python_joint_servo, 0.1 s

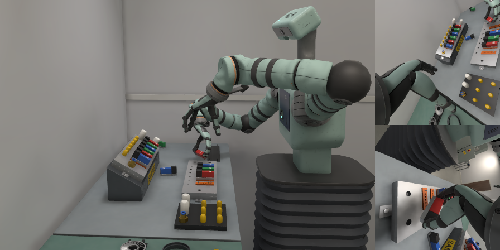R joints 26 44 -15 110 127 -114 -53, 393 -191 82, 30 20 -93, -60 80 -2, 61, tips 13 4 105, 18 77 105, 4 78 105. L joints 95 112 -77 133 122 -63 32, 371 296 298, 0 0 -100, -88 48 0, 81, tips 13 10 103, 18 -89 104, 3 -90 105. Torso joints 310. Base. Camera 344 1320 549, 7 -97 -22, -100 -7 0
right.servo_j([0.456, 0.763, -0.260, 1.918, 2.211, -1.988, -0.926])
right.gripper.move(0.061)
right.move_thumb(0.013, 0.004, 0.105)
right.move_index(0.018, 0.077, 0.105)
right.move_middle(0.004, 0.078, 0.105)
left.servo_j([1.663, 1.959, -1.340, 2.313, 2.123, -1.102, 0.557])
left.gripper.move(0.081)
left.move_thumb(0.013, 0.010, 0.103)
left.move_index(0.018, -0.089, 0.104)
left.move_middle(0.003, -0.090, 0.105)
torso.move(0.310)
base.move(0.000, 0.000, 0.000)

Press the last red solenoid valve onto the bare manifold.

right.servo_j([0.386, 0.734, -0.183, 1.925, 2.235, -2.002, -1.111])
right.gripper.move(0.047)
right.move_thumb(0.016, 0.048, 0.094)
right.move_index(0.017, 0.047, 0.101)
right.move_middle(0.004, 0.061, 0.103)
